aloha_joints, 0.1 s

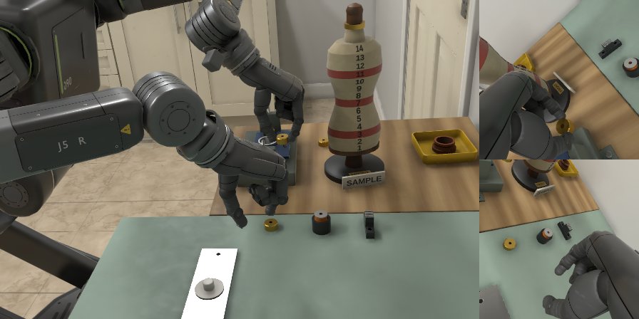R joints 116 80 -108 113 94 -50 -3, 473 -325 102, 0 0 -100, 82 57 0, 17, tips 15 24 124, 15 70 126, 7 43 74, -10 41 66, -22 39 60. L joints 107 4 -97 96 59 -83 92, 503 -98 109, 0 0 -100, -100 6 0, 9, tips 15 -29 124, 16 -61 125, 6 -44 63, -10 -42 56, -22 -41 51. Torso joints 185. Base. Camera 559 -919 518, -15 86 -48, 99 11 -10
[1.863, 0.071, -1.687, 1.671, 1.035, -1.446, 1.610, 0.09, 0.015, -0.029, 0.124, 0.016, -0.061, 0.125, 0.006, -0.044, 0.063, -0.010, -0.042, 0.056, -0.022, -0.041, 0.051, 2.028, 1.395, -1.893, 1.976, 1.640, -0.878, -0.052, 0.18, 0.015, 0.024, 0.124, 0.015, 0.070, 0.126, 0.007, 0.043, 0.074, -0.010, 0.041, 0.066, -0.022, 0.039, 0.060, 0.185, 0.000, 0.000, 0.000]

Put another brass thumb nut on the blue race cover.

[1.875, 0.046, -1.672, 1.674, 1.066, -1.582, 1.771, 0.00, 0.016, -0.042, 0.120, 0.017, -0.050, 0.122, 0.006, -0.044, 0.063, -0.011, -0.042, 0.056, -0.021, -0.041, 0.052, 2.027, 1.395, -1.894, 1.976, 1.639, -0.878, -0.052, 0.18, 0.015, 0.024, 0.124, 0.015, 0.069, 0.126, 0.006, 0.043, 0.074, -0.010, 0.041, 0.065, -0.021, 0.039, 0.060, 0.185, 0.000, 0.000, 0.000]
